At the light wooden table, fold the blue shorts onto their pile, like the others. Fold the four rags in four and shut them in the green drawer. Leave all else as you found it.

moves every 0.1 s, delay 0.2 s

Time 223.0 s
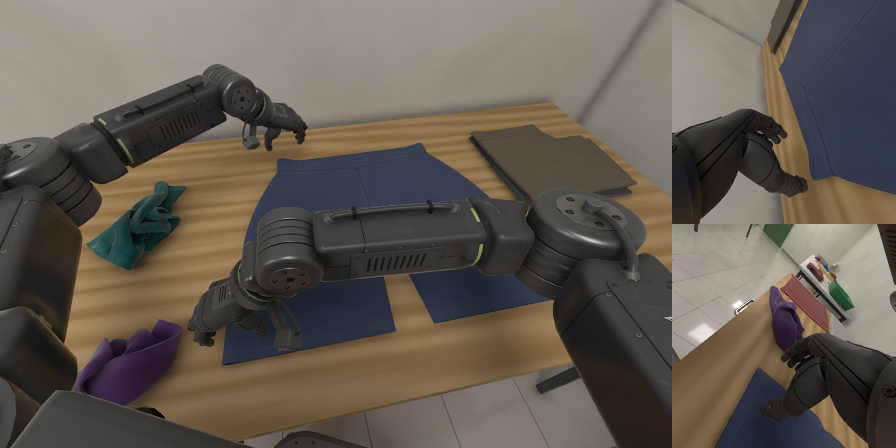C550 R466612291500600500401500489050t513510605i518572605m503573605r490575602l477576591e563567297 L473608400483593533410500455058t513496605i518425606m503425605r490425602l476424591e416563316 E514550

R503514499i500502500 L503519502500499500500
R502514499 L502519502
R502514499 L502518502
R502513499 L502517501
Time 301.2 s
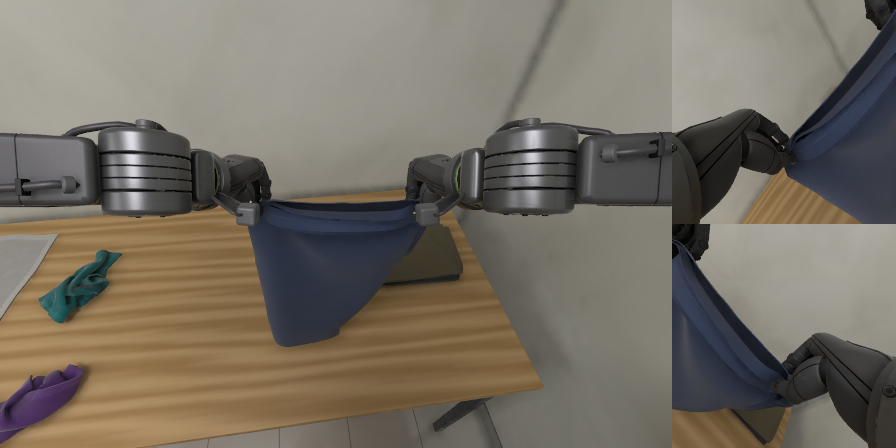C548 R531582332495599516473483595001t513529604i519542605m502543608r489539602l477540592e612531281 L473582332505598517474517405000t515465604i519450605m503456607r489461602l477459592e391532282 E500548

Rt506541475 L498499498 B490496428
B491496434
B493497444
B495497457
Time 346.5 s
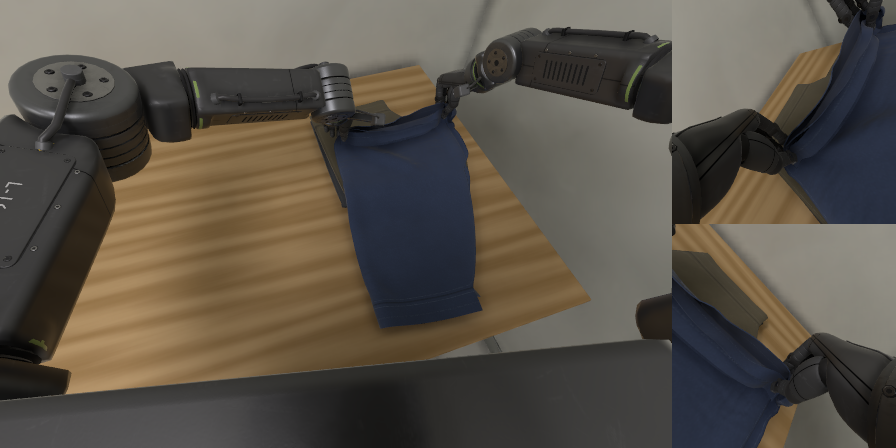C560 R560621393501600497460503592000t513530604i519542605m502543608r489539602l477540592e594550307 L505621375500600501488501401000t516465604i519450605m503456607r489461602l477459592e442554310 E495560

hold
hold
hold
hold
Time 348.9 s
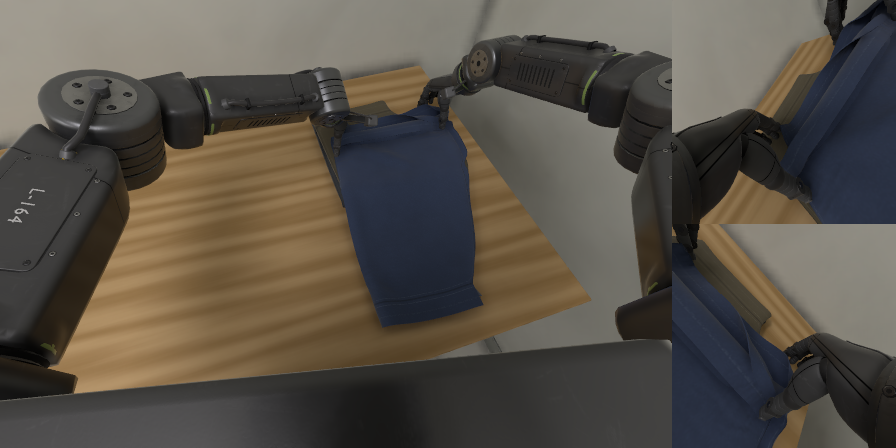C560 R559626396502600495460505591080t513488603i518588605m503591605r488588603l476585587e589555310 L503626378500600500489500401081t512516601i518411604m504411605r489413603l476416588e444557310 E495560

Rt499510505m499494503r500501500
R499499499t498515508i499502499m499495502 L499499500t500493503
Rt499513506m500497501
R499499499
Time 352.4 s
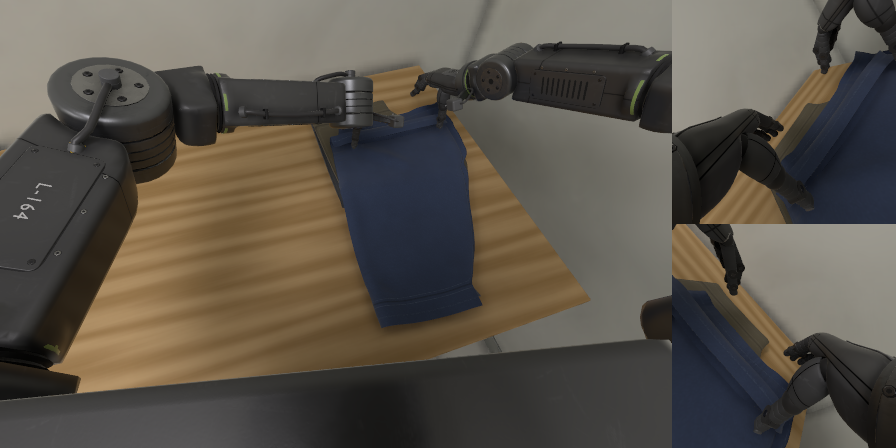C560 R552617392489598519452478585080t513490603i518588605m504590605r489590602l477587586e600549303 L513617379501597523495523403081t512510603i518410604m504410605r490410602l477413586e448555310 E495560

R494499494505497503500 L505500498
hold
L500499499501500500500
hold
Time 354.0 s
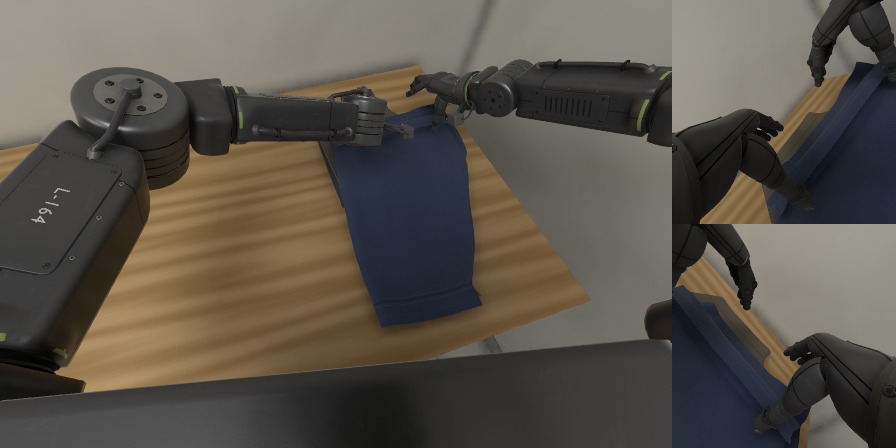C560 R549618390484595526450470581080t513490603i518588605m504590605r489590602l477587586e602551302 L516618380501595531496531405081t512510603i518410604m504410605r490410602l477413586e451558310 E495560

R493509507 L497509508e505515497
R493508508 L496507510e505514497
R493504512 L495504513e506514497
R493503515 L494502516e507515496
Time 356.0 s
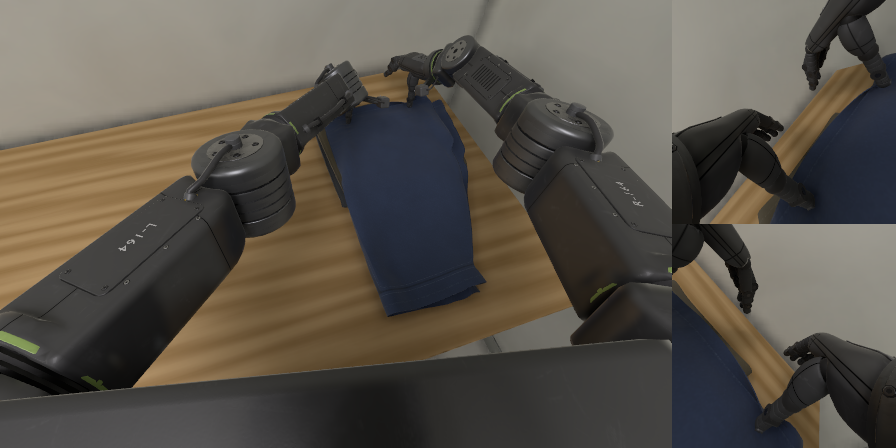C560 R540622416484595525450470581080t512491604i518588605m504590605r489590602l477587586e565570316 L509622404501595530497530405081t514510603i518410604m504410605r490410602l477413586e477569303 E495560

Rt500503501
R499500498t500502501
Lt498494501
Lt498494501
Lt498497500
R499498498t501502501 L499498498t499500499e495502503
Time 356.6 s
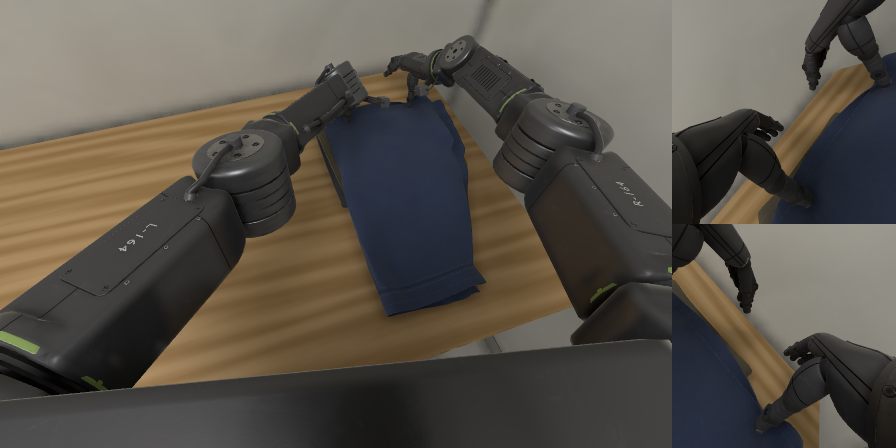C560 R540622416484595525449470581080t512490603i518588605m504590605r489590602l477587586e565570316 L509622404501595530497530405081t512507604i518410604m504410605r490410602l477413586e477569303 E495560

R500494497 L500493497e476500509
R500490495 L499489494
R500486493 L498488491t501502500
R500485491t500501500 L498488490t501503501
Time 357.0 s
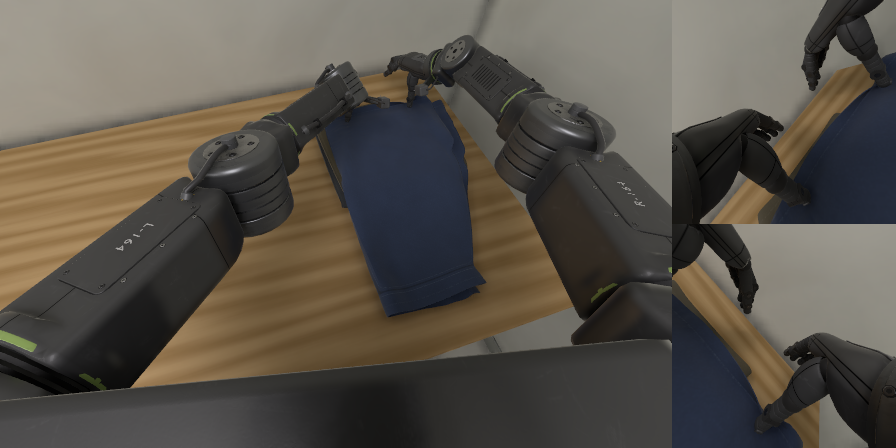C560 R540622416484595525450470581080t513491604i518588605m504590605r489590602l477587586e568569315 L510621404501595531497531405081t511506603i518410604m504410605r490410602l477413586e470569304 E495560

Rt500498500 L499490492
R500494495 Lt501502500
hold
hold
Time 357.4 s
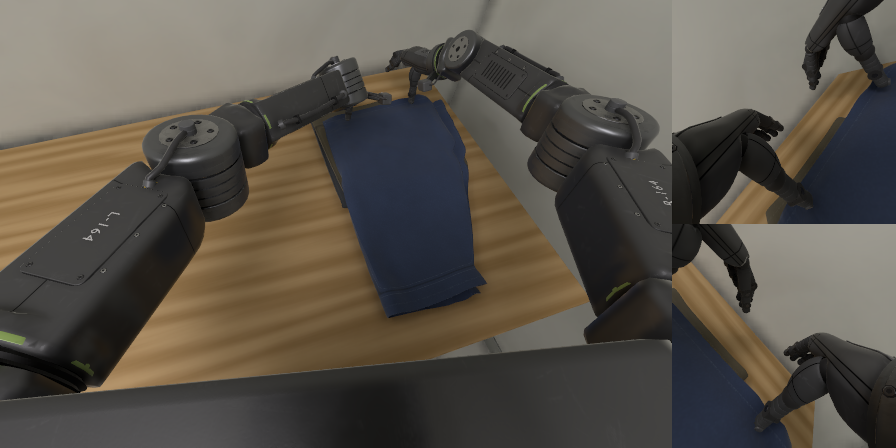C560 R541618414484595526450469581080t513491604i518588605m504590605r489590602l477587586e575567314 L509618402501595531497531405081t512510603i518410604m504410605r490410602l477413586e462567307 E495560

Rt500499500
hold
hold
R500498497 L498498497
hold
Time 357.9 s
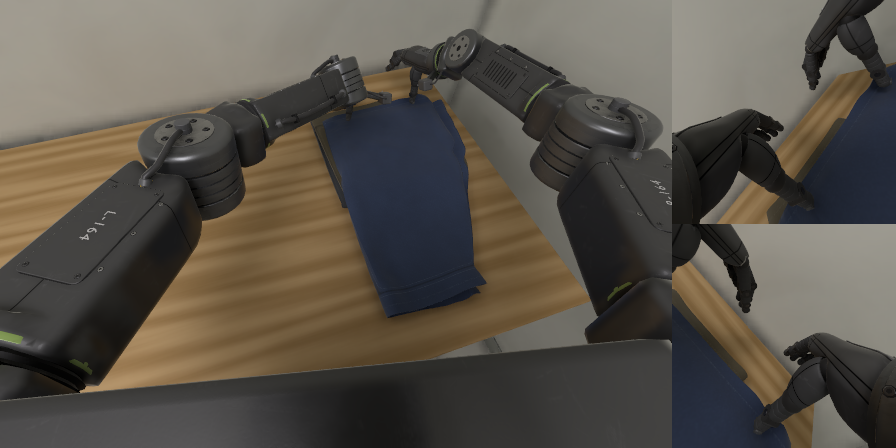C560 R541618414484595526450469581080t513490603i518588605m504590605r489590602l477587586e575567314 L509618402501595531496531405081t513510603i518410604m504410605r490410602l477413586e462567307 E495560

hold
R499498497
hold
hold
hold
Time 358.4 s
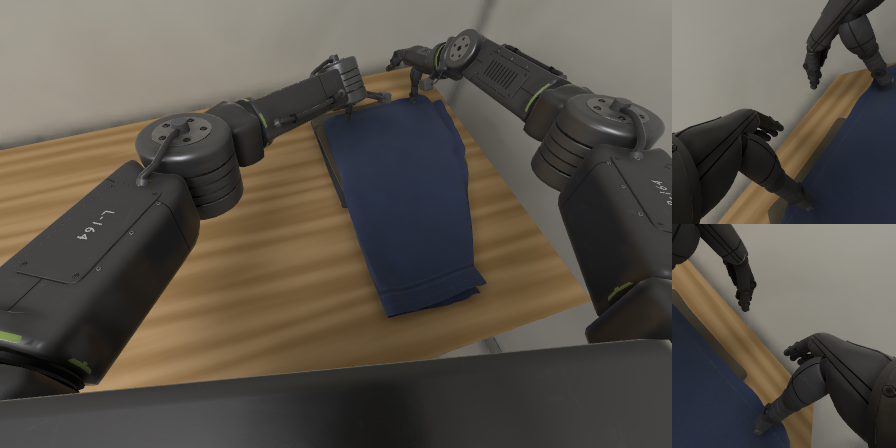C560 R541618414484595526450469581080t513490603i518588605m504590605r489590602l477587586e575567313 L509618402501595531496531405081t513510603i518410604m504410605r490410602l477413586e462567307 E495560

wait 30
R499492492499499499500t500506501i500496501m500495500r500495500l500496502 L500493491499499500500t500491501i500508501m500505500r500504500l500504502
R500485486498498498500t500511501i500490501m500490500r500490500l500492504 L500486484497498500500t500485501i500514501m500511500r500510500l500508504
R500478479497496497500t500513501i500489500m500488500r500488500l500490505 L500479476496497500500i500514501m500513501r500511500l500510505
R500475474497495497500m500489500r500489500l500495502e528476494 L500475471495497500500t500494500i500505500m500511500r500511500l500505502
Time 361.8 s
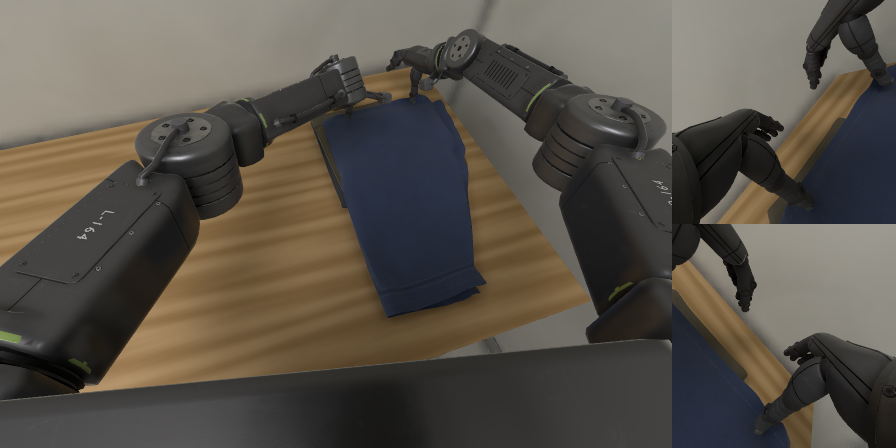C560 R541617413484595525449470581080t513492604i518585606m504587605r489587602l477584588e578565313 L509617400501595530497530405079t513506604i518415605m504413605r490413602l477416588e459566307 E495560

R500474470496494497500i500499499m500495500r500495500l500497501 L500473466494497500500t500497500i500503500m500505500r500504500l500503501
R501474467495494496500t500505499m500501500r500496500 L501473462493496500500t500497500m499500500r500504500
R501474464494493496500t500513498i500495501m500499500 L501474459493496500500t500499500m500502500
R500475462494492495500t499496499i500497500m500498500 L502475456493496500500m500502500e483486502
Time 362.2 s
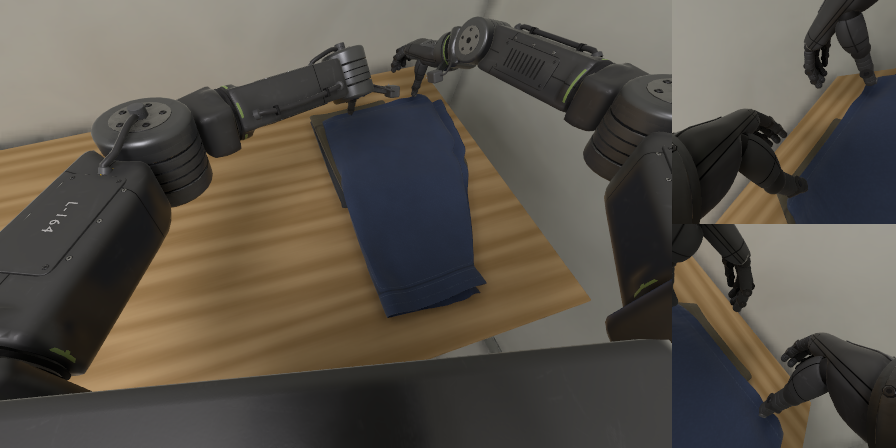C560 R541609405486597521443475579058t513505606i518576605m504576605r490576602l477576591e589556310 L510609391500597525501525403058t513496604i518425605m504425605r490424602l477424591e449562309 E495560

R499476460494492496500t500500499m500499500 L502477454493497500500e484479502
R498478458495491496500t500494500m500498500 L503478451493497500500e486470502
R497479456495491496500 L503480450493498500500e490466502
R497481456496491496500 L504482450493498500500
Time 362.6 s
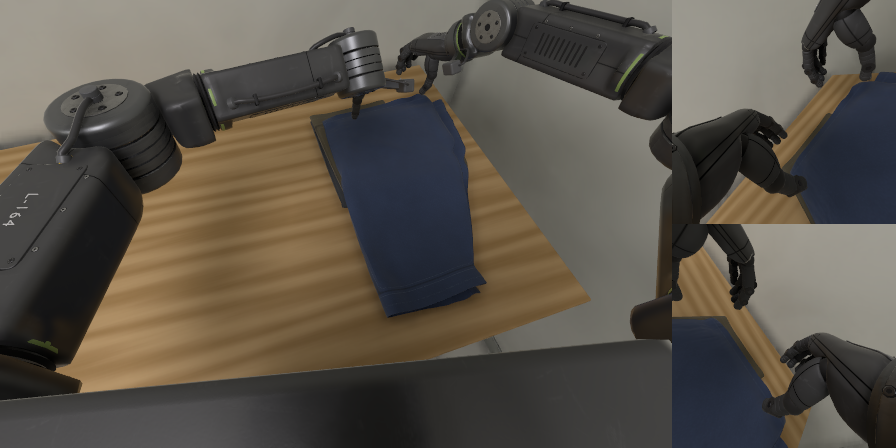C560 R541601392490599514436483575055t513507604i518573605m504575605r490574602l477576591e598548304 L511600375499598518505518402056t513495604i518426605m503426605r490426602l477424591e443556310 E495560

R497483457496491496500e513493490 L504484451494498500500e497459499
R497486458496492496500e514489486 L503486453494498500500e501454498
R496488460496492497500e513489487 L502488456494498500500e504453496
R496489462497493497500 L502490459494498500500e504458494
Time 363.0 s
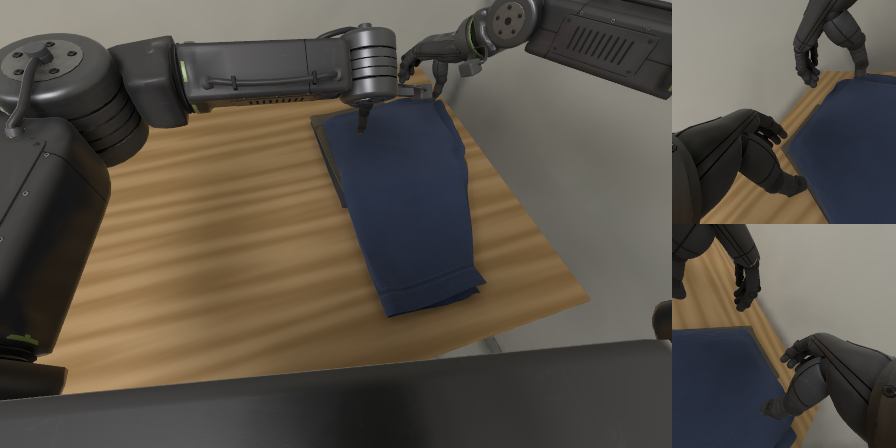C560 R541594377494599508427490568056t513505605i518574605m504574605r490574602l477576591e606544298 L512594358499599511507511401056t513495604i518426605m503426605r490426602l477424591e441542310 E495560

R495492467497494497500 L503494463495499500500e508466494
R496495472497495498500 L502495469496499500500e508472494
R497497482 L501497480e506482496
R498499491499498499500 L500498490
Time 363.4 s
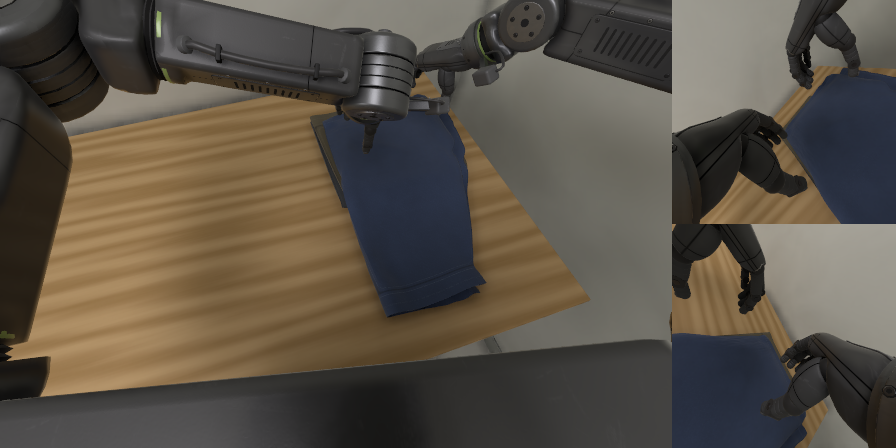C560 R540591365497600505422495562056t513505605i518574605m504574605r490574602l477576591e610541294 L513592345500600505509505401056t513495604i518426605m503426605r490426602l477424591e442529308 E495560

hold
R499499499
hold
hold
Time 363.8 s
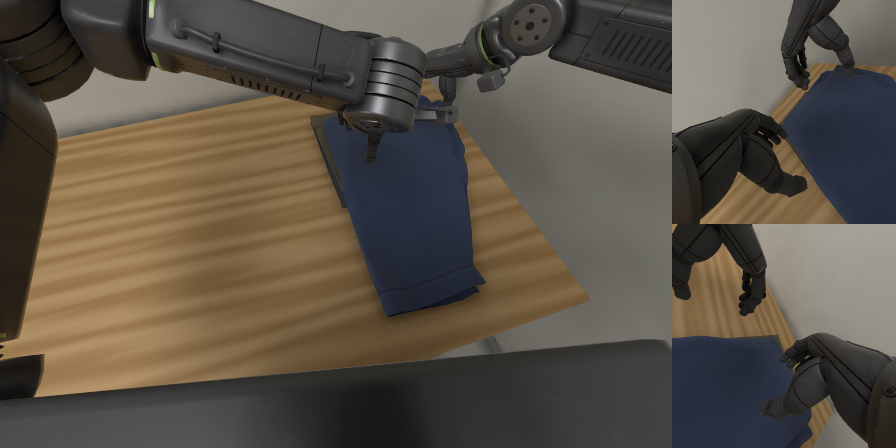C560 R539591362498600503421496561056t513505605i518574605m504574605r490574602l477576591e610541293 L514591341499600504510504401056t513495604i518426605m503426605r490426602l477424591e443527307 E495560

hold
R499499500
L499500500
hold
hold
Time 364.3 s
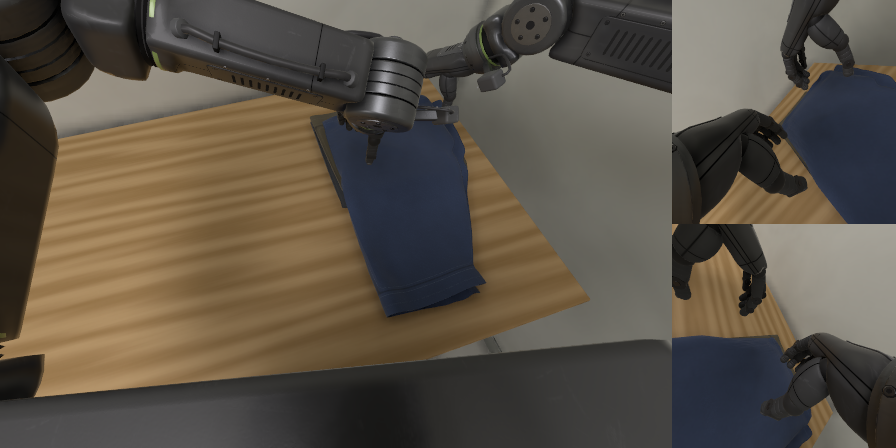C560 R539591362498600503420496561056t513505605i518574605m504574605r490574602l477576591e610541293 L514591341499600504510504401056t513495604i518426605m503426605r490426602l477424591e443527307 E495560

hold
R499500499
R499504499e499506501 L500504499e501505500
R499511499e499513501 L500511499e501513500
R499520499e499522501 L499521499e501522500
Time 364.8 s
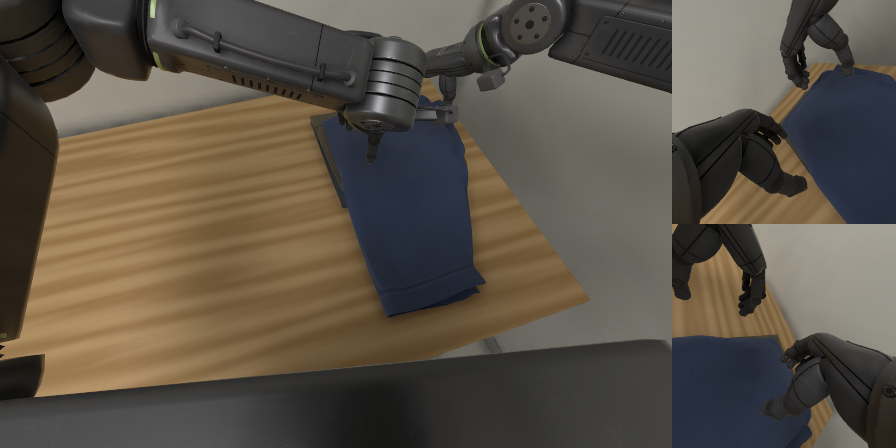C560 R539591362498600503420496561056t513505605i518574605m504574605r490574602l477576591e610541293 L514592341499600504510504401056t513495604i518426605m503426605r490426602l477424591e443527307 E495560

R499528499e499528501 L499528499e500529501
R499532499e499530502 L499532499e500531501
R499530499e499529501 L499530499e501530501
R499528499e499528501 L499528499e501529501
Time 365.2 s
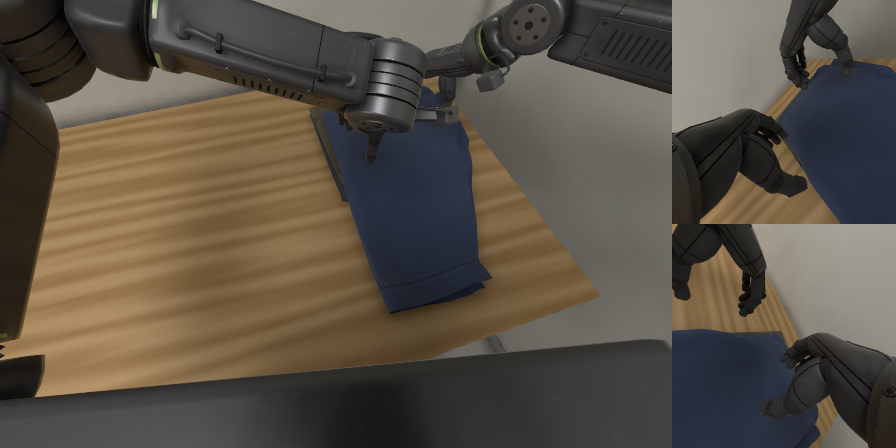C560 R539592362498600503420496561056t513505605i518574605m504574605r490574602l477576591e610542293 L514593341499600503510503401056t513495604i518426605m503426605r490426602l477424591e443528308 E495560

R499524498e499526501 L499524499e500527500
R499524498e499526501 L499523499e500526500
R499520499e499525501 L499520499e500524499
R500513499e499518501 L499513499e500517499
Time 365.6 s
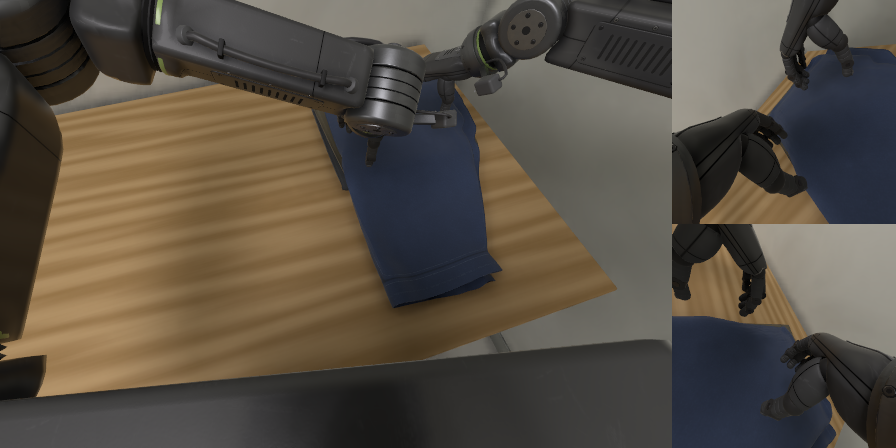C560 R539593362498600503420496560056t513505605i518574605m504574605r490574602l477576591e610542293 L514593341499600503510504401056t513495604i518426605m503426605r490426602l477424591e443528308 E495560

hold
hold
L499500498
hold
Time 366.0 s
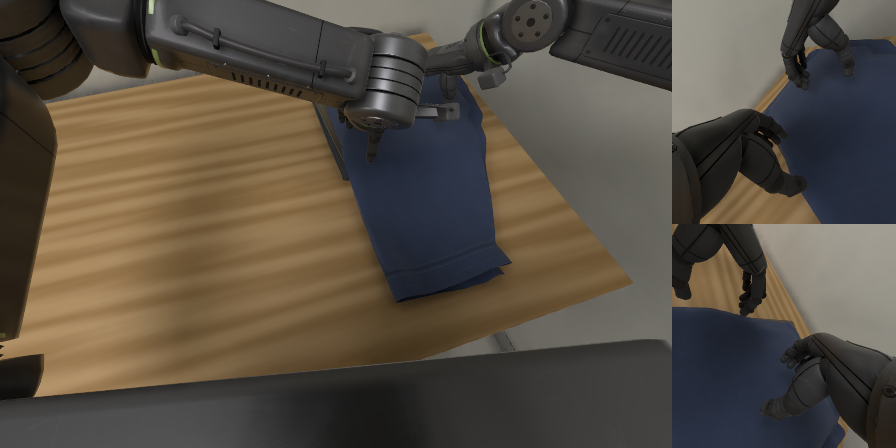C560 R539591362498600503420496560056t513505605i518574605m504574605r490574602l477576591e610541293 L514591341499600504510504401056t513495604i518426605m503426605r490426602l477424591e443527307 E495560

hold
R499500499
Re499507502
Re500516502
Re501523501
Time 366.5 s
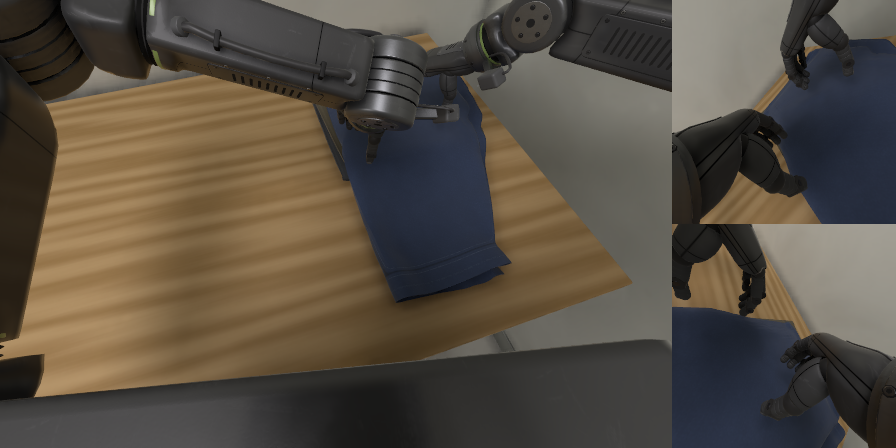C560 R539591362498600503420496560056t513505605i518574605m504574605r490574602l477576591e610541293 L514591341499600503510504401056t513495604i518426605m503426605r490426602l477424591e443527307 E495560

Re500526501 Le500502501
Re498527502
R499499499e497528502
Re497526501
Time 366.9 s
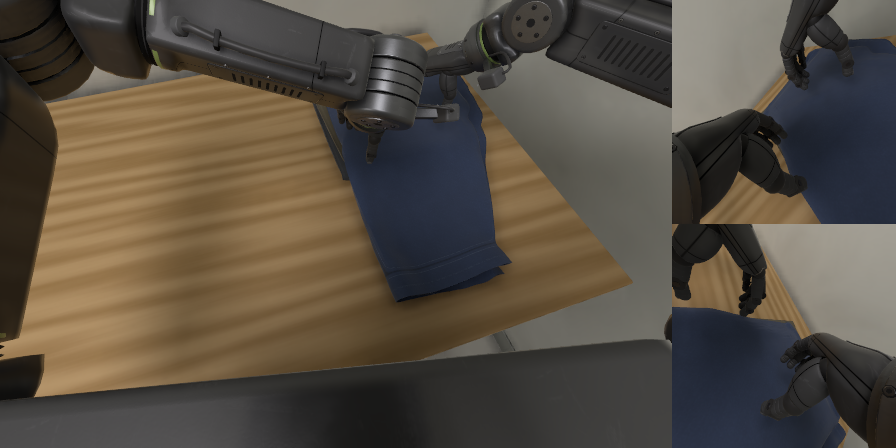C560 R539591362498600503420496560056t513505605i518574605m504574605r490574602l477576591e610550293 L514591341499600503510504401056t513495604i518426605m503426605r490426602l477424591e443527307 E495560

hold
hold
hold
hold
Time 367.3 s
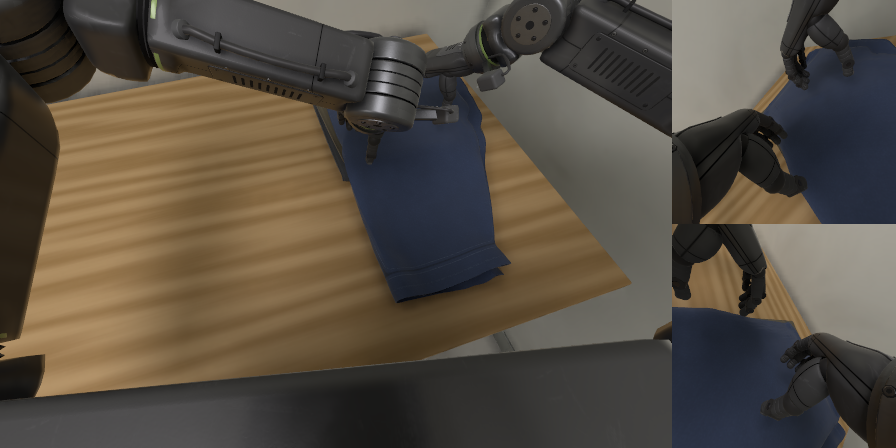C560 R539591362498600503421496561056t513505605i518574605m504574605r490574602l477576591e610556293 L514592341499600503510504401056t513495604i518426605m503426605r490426602l477424591e443528308 E495560

B497502496
B489508486
R499499498500500500500 B478517470
B467525455
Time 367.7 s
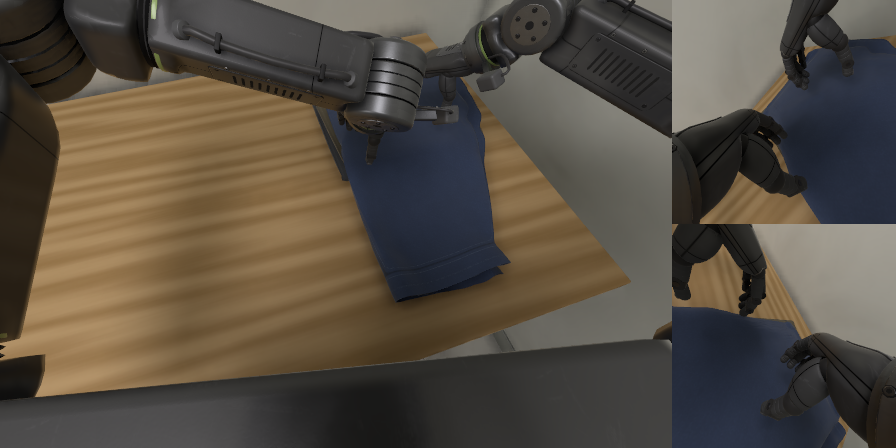C560 R539592361497600503420496561056t513505605i518574605m504574605r490574602l477576591e609556292 L514592341499600503510503401056t513495604i518426605m503426605r490426602l477424591e443527306 E495560

B458532444
B452536437
B451538434
B453537436
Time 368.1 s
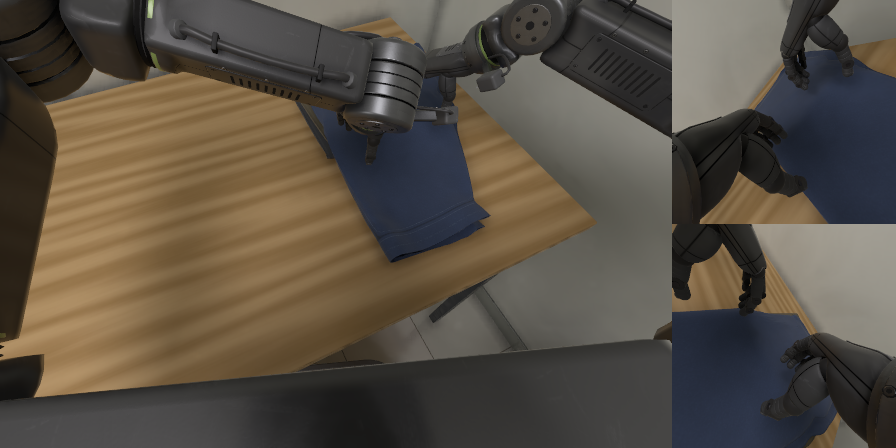C560 R539591361497600503420496561056t513505605i518574605m504574605r490574602l477576591e610556293 L513591341499600504510504401056t513495604i518426605m503426605r490426602l477424591e442527307 E495560

B458534442
B465527452
B475519466
B486510482
